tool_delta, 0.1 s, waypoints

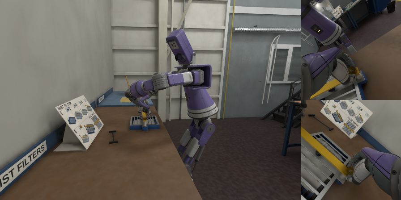R -66 361 1387, 1 100 -1, -96 0 -27, 23, tips 13 28 124, 24 66 125, 6 66 125, -10 43 56. L -45 361 1118, 0 100 1, -99 0 -16, 23, tips 16 -28 123, 24 -66 125, 6 -66 124, -10 -43 56. Base. Camera 465, 0 19 98, 100 0 0

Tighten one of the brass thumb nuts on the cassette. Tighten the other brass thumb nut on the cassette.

R500500501500498554485t506523492i498487496m500489496r500500500 L501499500500501554486t499474490i498514496m500511495r500502502 B500500500
